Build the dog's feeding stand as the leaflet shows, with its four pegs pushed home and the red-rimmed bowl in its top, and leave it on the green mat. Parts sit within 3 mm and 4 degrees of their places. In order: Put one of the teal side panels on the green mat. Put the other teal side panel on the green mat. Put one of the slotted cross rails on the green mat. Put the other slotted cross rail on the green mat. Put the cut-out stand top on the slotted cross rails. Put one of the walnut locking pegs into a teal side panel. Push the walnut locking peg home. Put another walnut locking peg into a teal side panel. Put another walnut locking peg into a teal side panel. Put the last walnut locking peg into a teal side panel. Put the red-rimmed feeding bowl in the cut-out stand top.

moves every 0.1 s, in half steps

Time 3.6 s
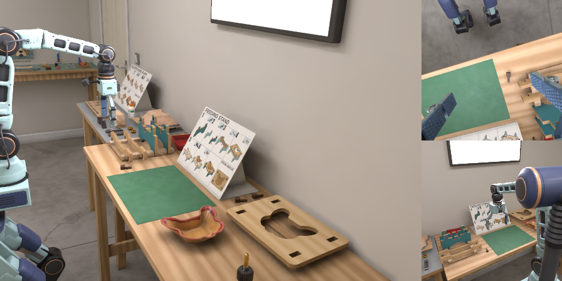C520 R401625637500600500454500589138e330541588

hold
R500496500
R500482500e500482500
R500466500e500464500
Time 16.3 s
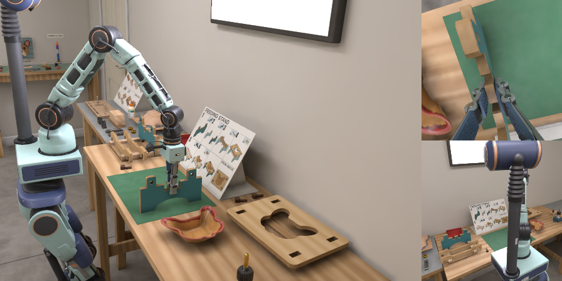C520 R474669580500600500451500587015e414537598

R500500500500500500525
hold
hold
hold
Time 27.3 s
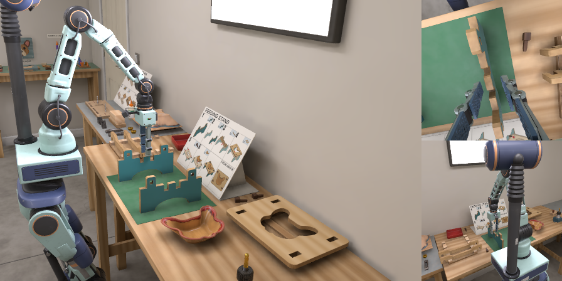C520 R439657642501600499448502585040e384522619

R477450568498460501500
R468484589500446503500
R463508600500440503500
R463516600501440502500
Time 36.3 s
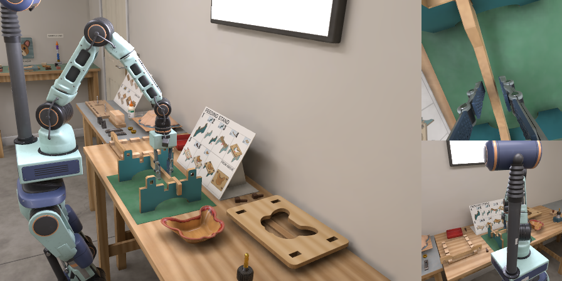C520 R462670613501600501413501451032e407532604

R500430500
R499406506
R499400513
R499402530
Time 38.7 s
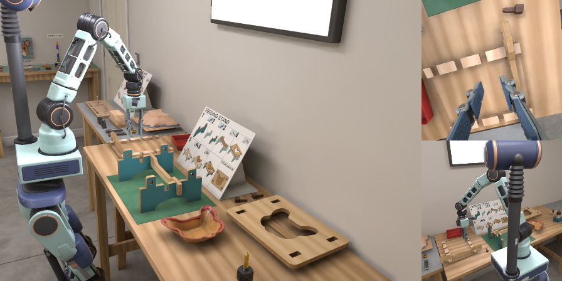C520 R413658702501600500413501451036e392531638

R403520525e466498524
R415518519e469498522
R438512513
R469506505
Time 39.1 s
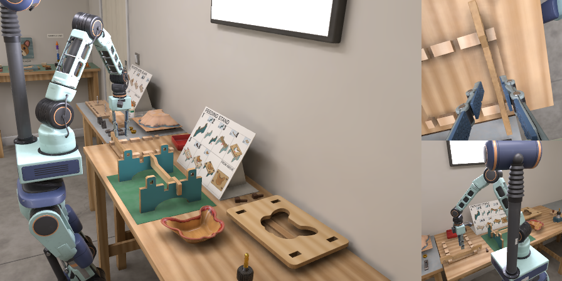C520 R398661705501600500413501452036e385530643

R490502503
hold
hold
R500526500
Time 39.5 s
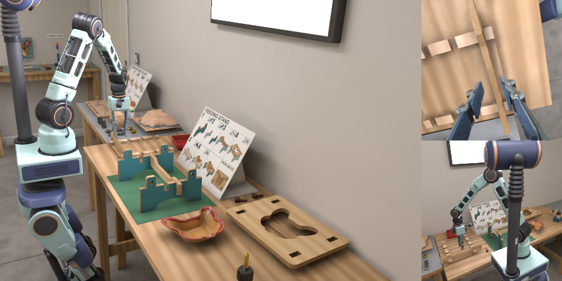C520 R397662706500600500413501452036e385530643

R500552500
R500566500
R500564500
R499556498
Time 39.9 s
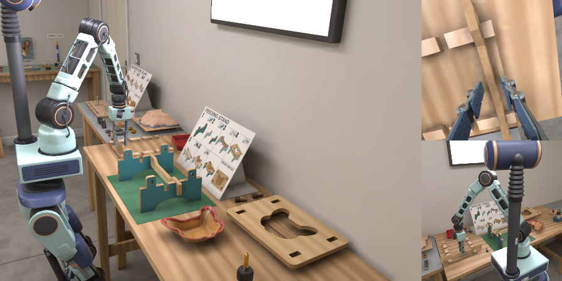C520 R397675706500600500413500451036e389536651

R499544498500500500500
R500526500
hold
hold
R500500500500500500464
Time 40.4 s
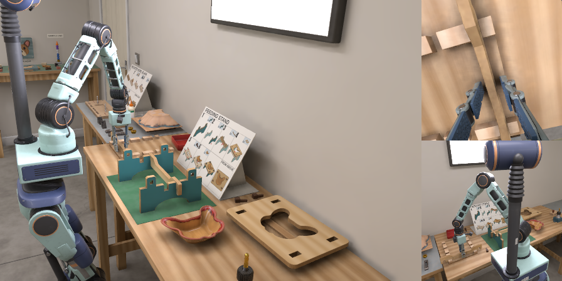C520 R397680706500600500413500451036e390539654

hold
hold
hold
hold
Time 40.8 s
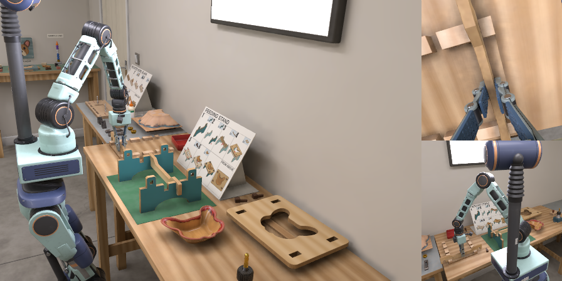C520 R397680706500600500413500451015e390539654

hold
hold
hold
R502474499
R502446499
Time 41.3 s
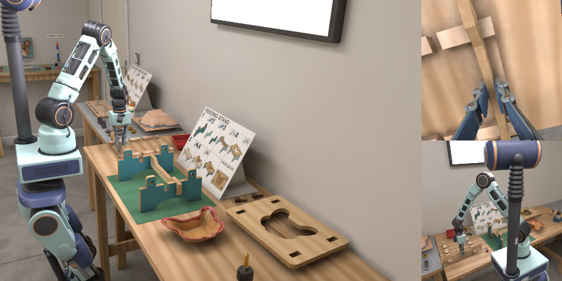C520 R397680706500600500413500451014e390538653

R500424500
R498414501
R500408503
R500408500
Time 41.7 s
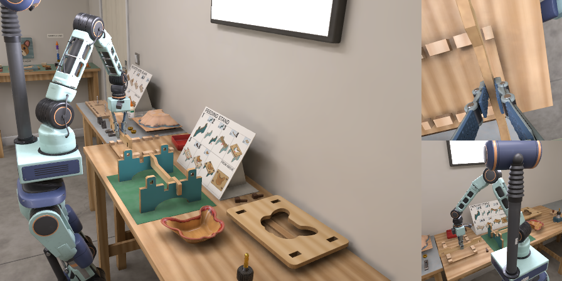C520 R397660706500600500413500452014e385530642

R500414500
R500422500
R501436502
R501450502
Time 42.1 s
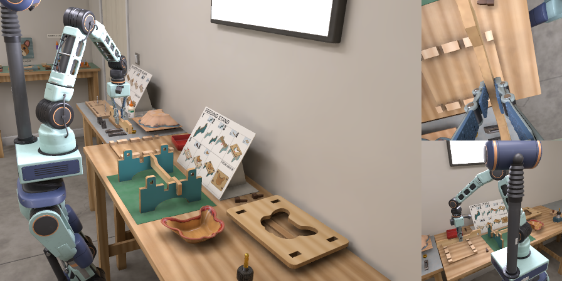C520 R397643706500600500413500451014e380525634

R500474500
hold
hold
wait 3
B500497500
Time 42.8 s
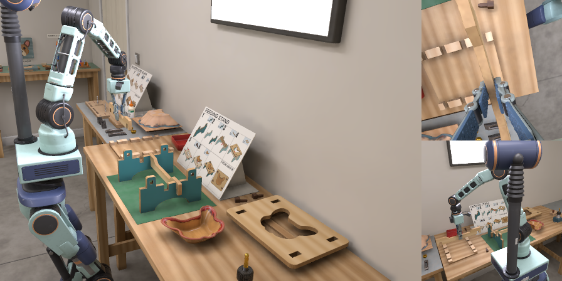C520 R397640706500600500413500451014e379524633

B500494500
B500491500
B500488500
B500485500
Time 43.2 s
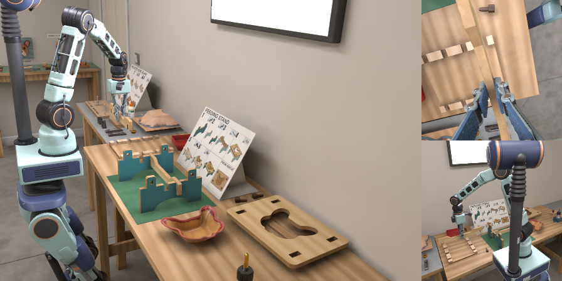C520 R398640703500600500413500451014e380524629

B501483500
B501480500
B501478500
B501475500
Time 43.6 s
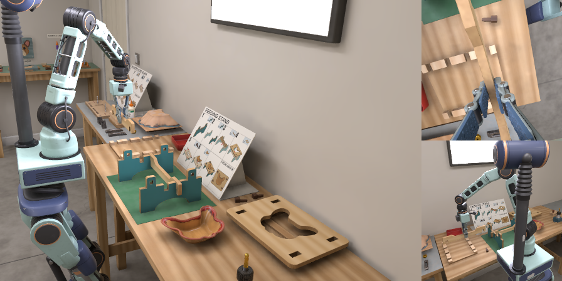C520 R402640696500600500413500451014e385524622

B501473500
B501470500
B502468500
B502467500
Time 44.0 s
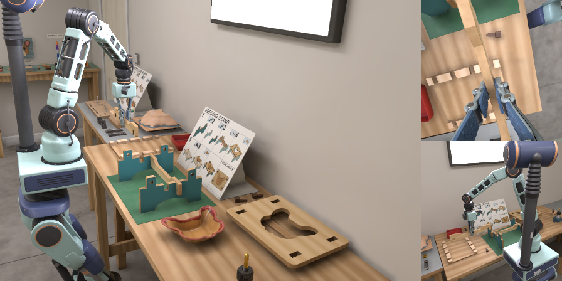C520 R409640684500600500413500451014e391524611

B501466500
B501464500
B502462500
B502461500
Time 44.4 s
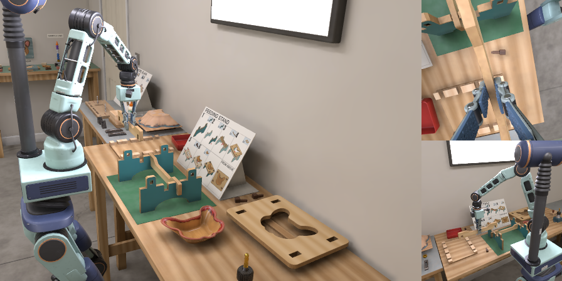C520 R416640671500600500413500451014e399524597

B502462500
B502461500
B502460500
B501459500
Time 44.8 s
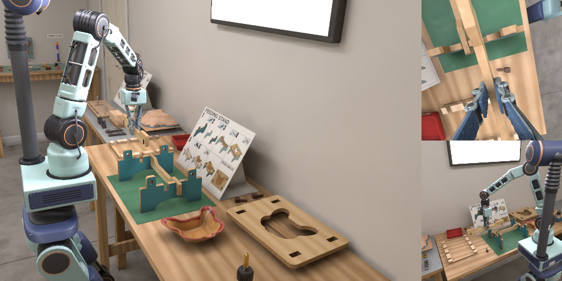C520 R424640658500600500413500451014e407524583

B501460500
B502461500
B502462500
B502462500
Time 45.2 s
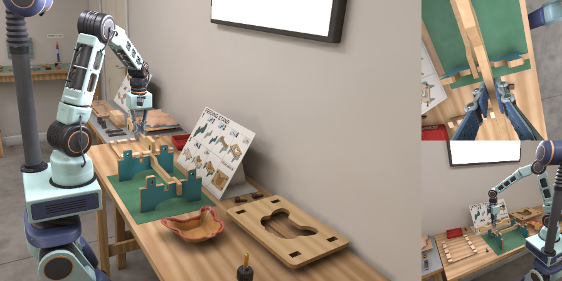C520 R434640641500600500413500451014e416524568

B501464500
B501465501
B502466501
B502467500
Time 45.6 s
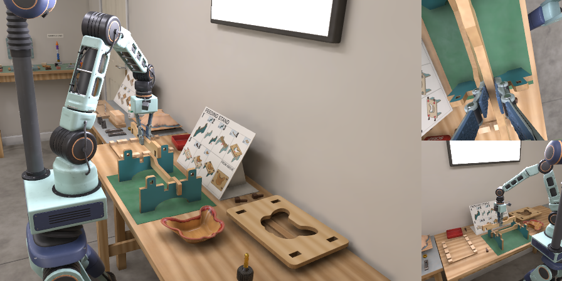C520 R441640628500600500413500451014e423524555

B501470499
B501472500
B501474500
B501476500
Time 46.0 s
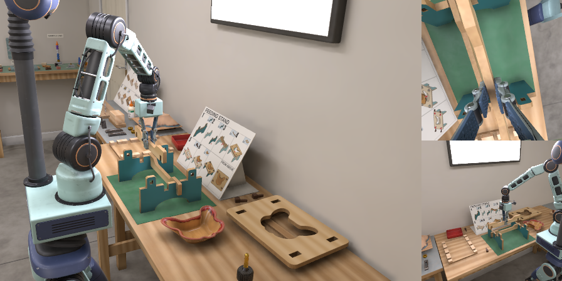C520 R447640617500600500413500451014e430524544

B501479500
B501481500
B501484500
B500488500
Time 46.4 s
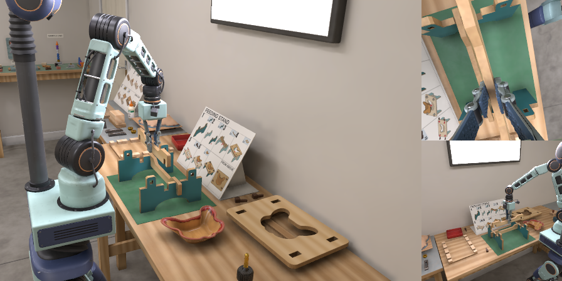C520 R451640610500600500413500451014e434524537

B500491500
B500493500
B501496500
hold
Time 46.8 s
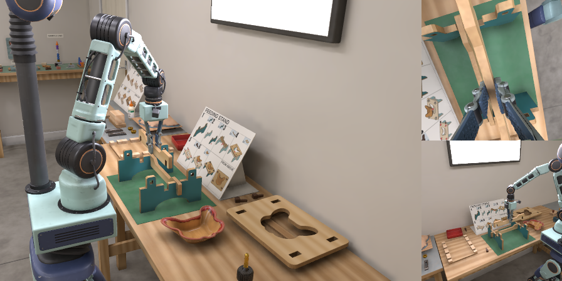C520 R453640607500600500413500451014e435524534

hold
hold
hold
hold
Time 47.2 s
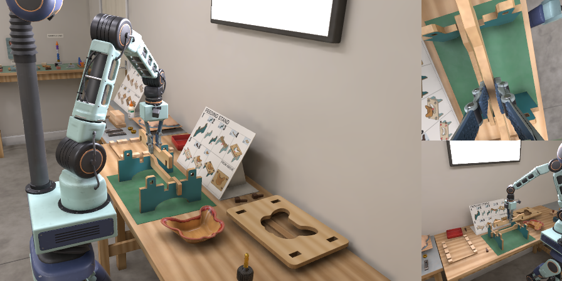C520 R453640607500600500413500451014e435524534

R496532501
R491562501
R490570500
R493556500500502500500
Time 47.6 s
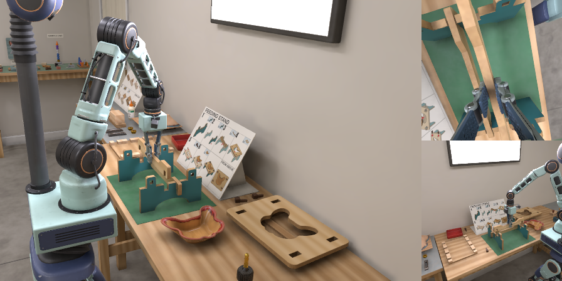C520 R452651607500600499413500451014e438527539

R494530499
R497510500
hold
R500498500
R500500500
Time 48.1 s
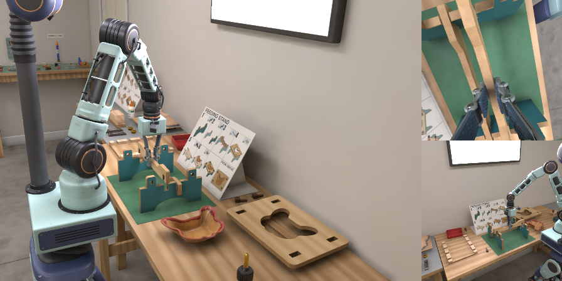C520 R451655607500600500412500452014e439528541

R500506500
R499516498502498499500
R500524500
R500528500
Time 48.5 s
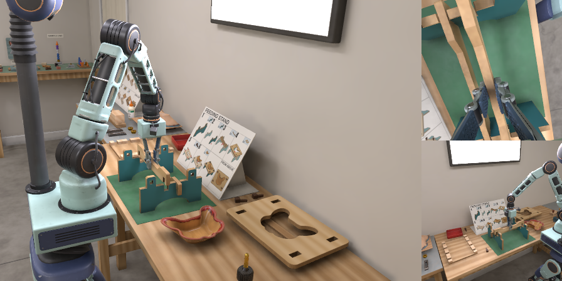C520 R451657607500600500413501451014e440529542

R500534500
R500538500
R500536500
R500532500
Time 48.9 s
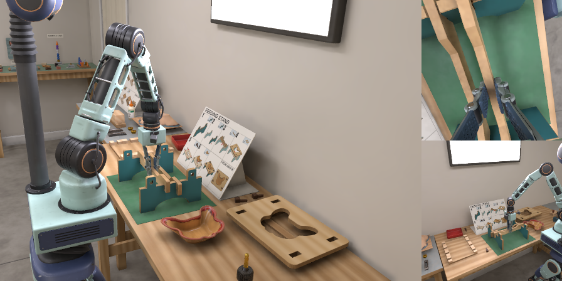C520 R451666607500600500413501451014e442532547

R499526498
R500520500
hold
R500502500
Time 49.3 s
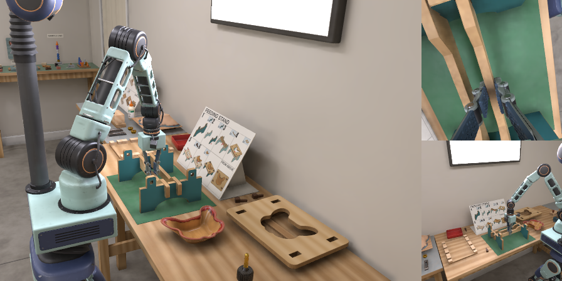C520 R451670607500600500413501451014e444534549

hold
hold
R502500499500500500518
hold
R500500500
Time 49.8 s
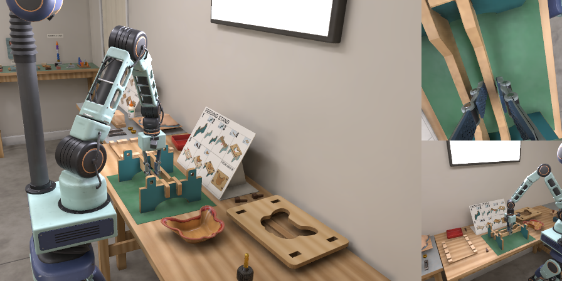C520 R451670607500600500413501451028e444534549

hold
hold
hold
R502466499
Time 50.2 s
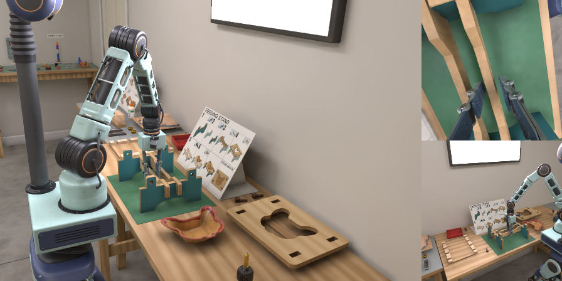C520 R451670607500600500413501451032e444534549

R504430499
R514406492
R526406489498500501540
R548416481
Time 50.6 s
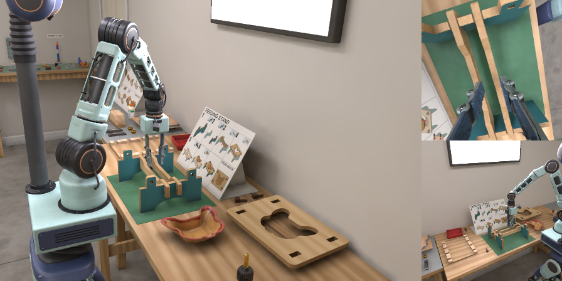C520 R455650605500600501413501451038e439527539

R566430472500498500500
R585454464
R594476460
R596492456498498501500
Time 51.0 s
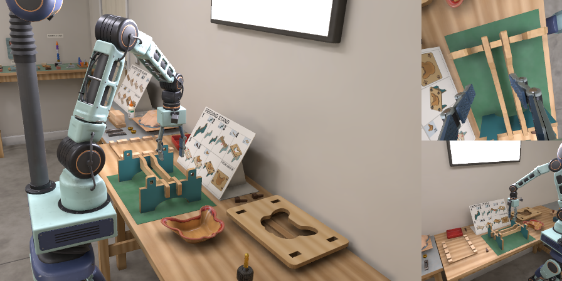C520 R474641598500600501413501451072e440525531

R597498453
R593502448
R591504445499498498500
R590506441
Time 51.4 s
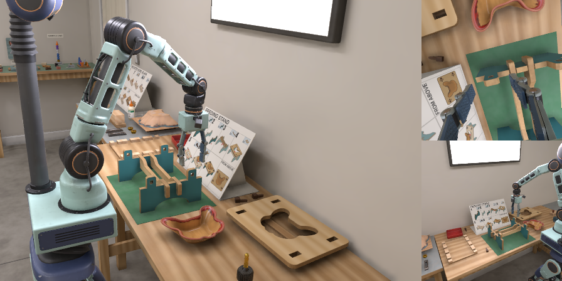C520 R494642586500600500414500449072e447526528

R586510438
R584512435
R583512434
R582514432499498498500
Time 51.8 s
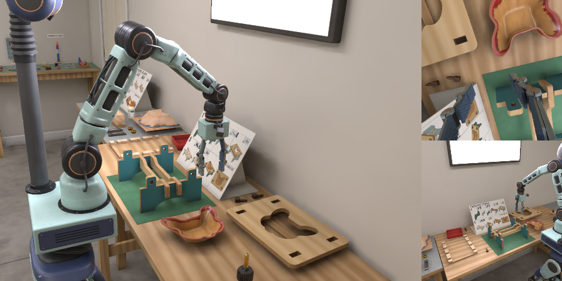C520 R512644573500600500414500449072e454528524

R579518429
R577520425
R574520425500498500500
R571522424
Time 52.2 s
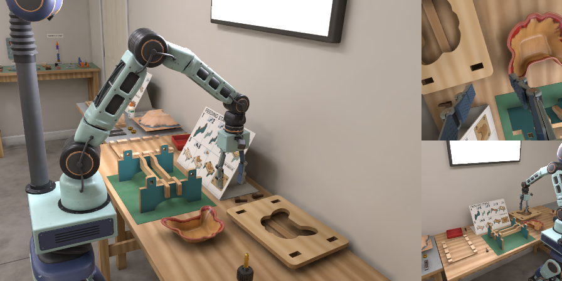C520 R529648557499600500415499447072e463532520

R569524424
R568524420
R566524421500498497500
R564526420
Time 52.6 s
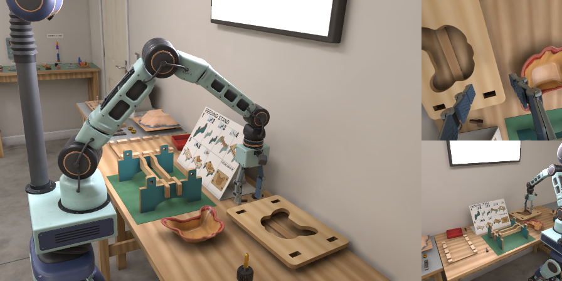C520 R544654540499600501415500447072e472538514

R560526423499498498500
R551522434
R538518451
R520510473
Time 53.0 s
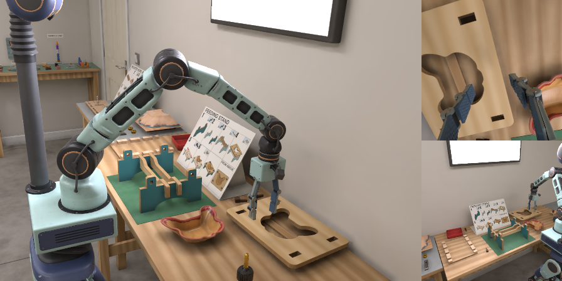C520 R554658527499600500416499446072e480544509

hold
hold
hold
hold
hold
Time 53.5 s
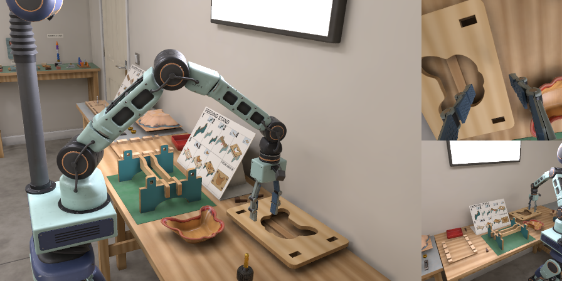C520 R554658527500600500416500446072e480544509

R498528501
R497558500
R497574500
R498574501
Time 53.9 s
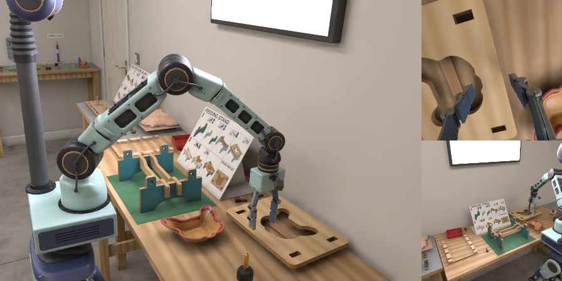C520 R553666527500600500416500446072e484548509

R498566501
R500550500500500500500
R499528498
hold
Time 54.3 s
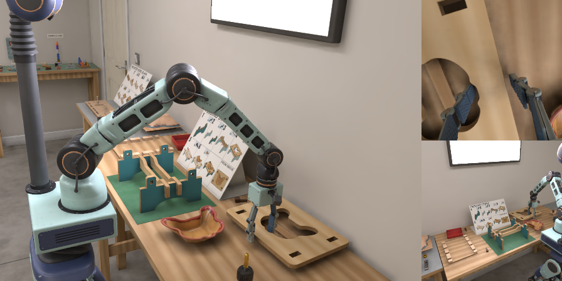C520 R553679527499600500416499446072e488554509

hold
hold
R500500500500500500460
R500500500500500500460
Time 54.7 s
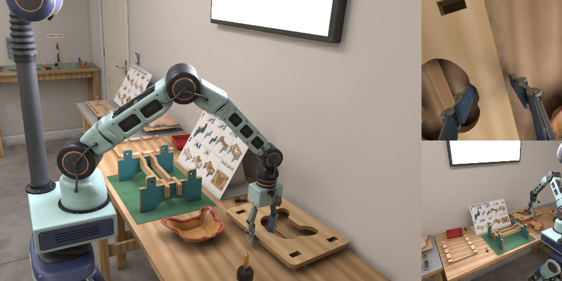C520 R553680527500600500416500446072e488553509

R500500500500500500460
R500500500500500500460
R500500500500500500460
R500500500500500500490
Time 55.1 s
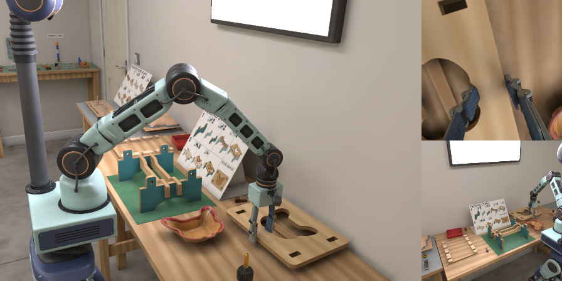C520 R553680527500600500416500446052e488553509

R500500500500500500490
R500500500500500500490
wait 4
R500466500
R500432500
R503402500
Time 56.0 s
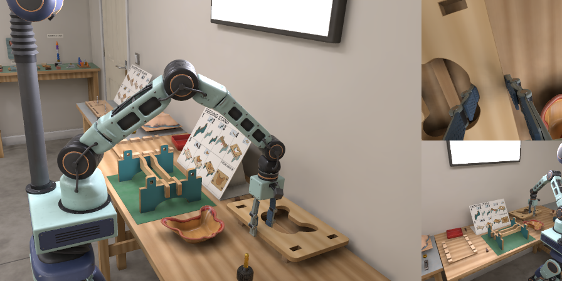C520 R553674527498600499416497446053e486551509

R503390500e453448499
R503380500
R501382502
R500386500
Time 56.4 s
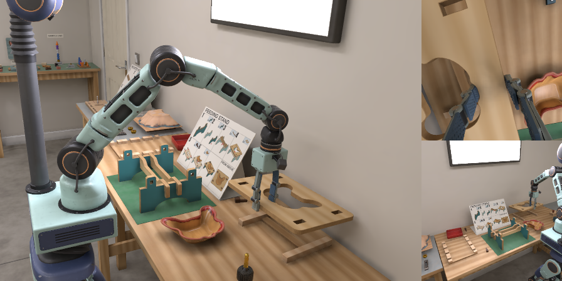C520 R553650527498600499416498446053e477542509

R502388499
R501388502
R500390503
R490390507
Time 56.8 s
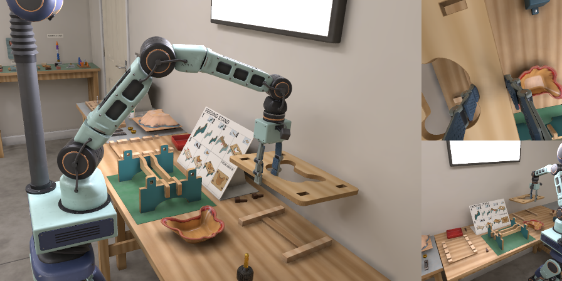C520 R553624527498600499416498446053e471536509

R479392512
R460408526
R439428539
R422458549
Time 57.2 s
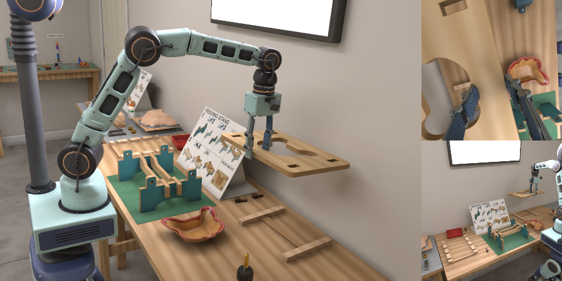C520 R542607533499600499416498446053e461530510

R412486553502502496500
R411512554
R412524556
R414528552
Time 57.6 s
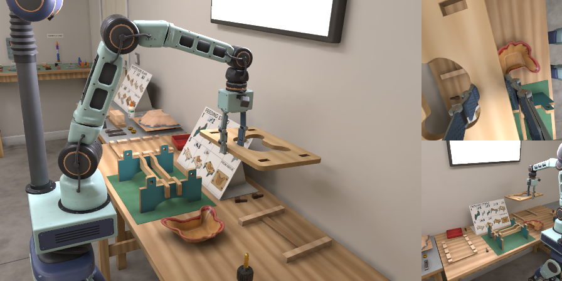C520 R523611545499600498415498448053e446523512

R412528553503500498500
R412528553503502498500
R412530553
R412530553
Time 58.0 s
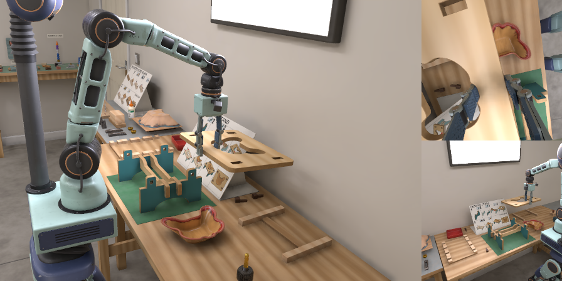C520 R507617555499600498414498449053e435520513

R412528553503500498500
R414528552
R412530553
R415530553503500498500
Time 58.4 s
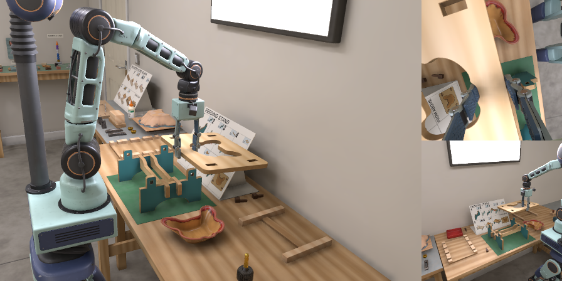C520 R485626567499600498414498449053e428519514

R415528553
R412528553
R412530553505500497500
R415528553505502497500
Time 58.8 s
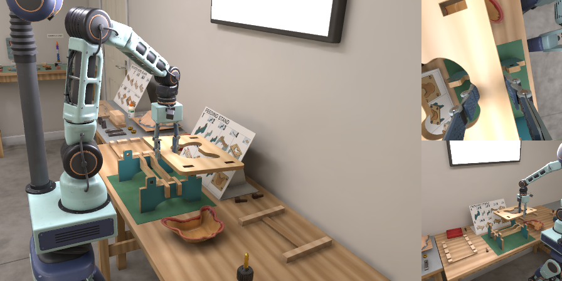C520 R469632577499600498413499450053e425519515

R414528552
R414530552
R414530552
R417528552503500498500
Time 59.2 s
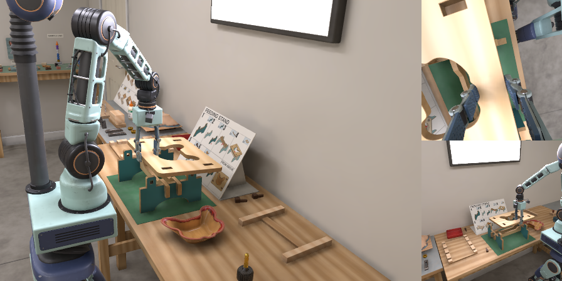C520 R447640589499600498413499451053e428520520

R420526550
R433520540
R449514532
R474506516
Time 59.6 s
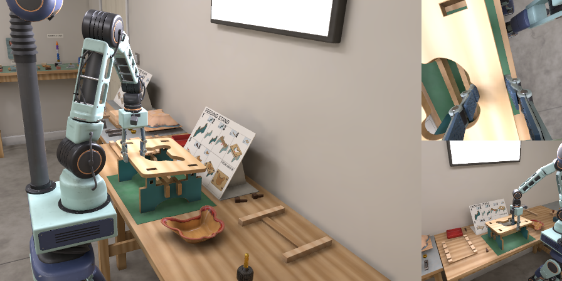C520 R434645597500600499413500451053e431522527

hold
hold
R500496500
hold
R500500500502500496500
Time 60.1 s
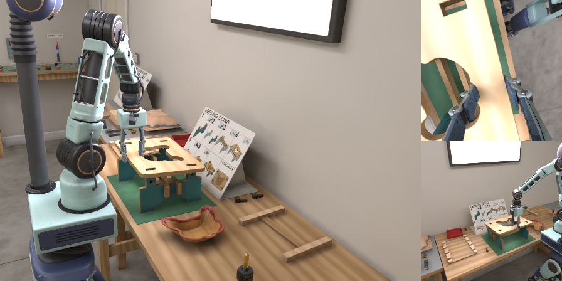C520 R434645597500600499413500451053e431522528

R500504500504500492500
R500504500506500491500
R502502499506500488500
R501498502
